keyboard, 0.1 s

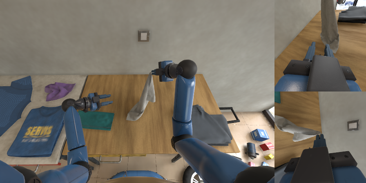R 96 465 501, -42 65 63, -8 -72 69, 2. L -176 640 442, 79 40 46, 33 35 -88, 34. Base. Head 0 52. Camera 1656, 0 78 62, 100 0 0

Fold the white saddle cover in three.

R> a3 r10 w9 i1 q2 l1 x1 L> d1 r2 w4 k1 q1 l2
